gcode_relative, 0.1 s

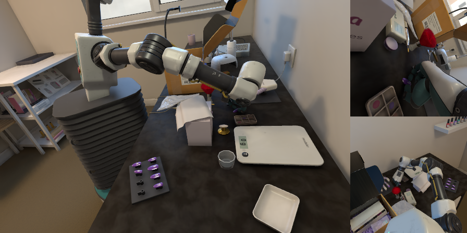R 467 -571 751, 28 -5 -96, 4 100 -4, 4, tips 18 33 106, 19 59 108, 7 45 64, -10 41 58, -22 41 52. Base. Camera -21 -1057 1195, 32 77 -55, 87 -47 -16

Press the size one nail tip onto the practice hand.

G91 G1 X0.1 Y0.0 Z1.0 A0.0 B0.0 C0.0 S0.0
